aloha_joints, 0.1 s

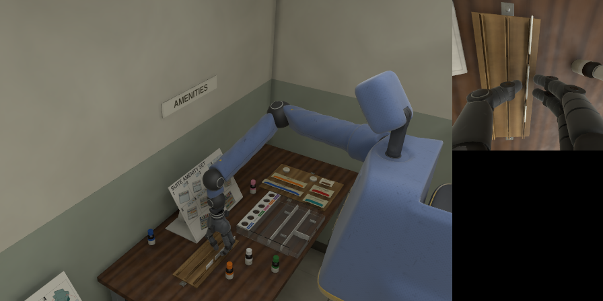R joints 86 22 -111 102 -69 -5 -11, 669 -31 47, -7 1 -100, -100 0 7, 20, tips 0 -22 177, 15 20 178, -15 21 178. Torso joints 874. Base. Camera -95 1083 1365, 47 -72 -52, -84 -55 0
[1.499, 0.390, -1.944, 1.772, -1.199, -0.082, -0.201, 0.13, 0.000, -0.022, 0.177, 0.015, 0.020, 0.178, -0.015, 0.021, 0.178, 0.874, 0.000, 0.000, 0.000]

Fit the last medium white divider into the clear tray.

[1.477, 0.385, -1.952, 1.752, -1.184, -0.097, -0.215, 0.07, 0.000, -0.017, 0.177, 0.015, 0.014, 0.178, -0.015, 0.016, 0.178, 0.874, 0.000, 0.000, 0.000]
